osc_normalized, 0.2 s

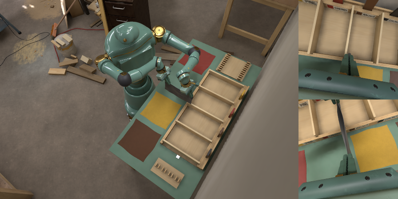R 408 119 999, 45 17 -88, 36 -93 1, 2. L 593 195 998, 38 15 -91, 36 -93 0, 2. Base. Camera 1130 -335 2396, -43 16 -89, 51 85 -9

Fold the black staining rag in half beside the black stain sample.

[0.000, 0.000, 0.000, 0.000, 0.000, 0.000, 1.00, 0.000, 0.000, 0.000, 0.000, 0.000, 0.000, 1.00, 0.140, -0.117, 0.000]
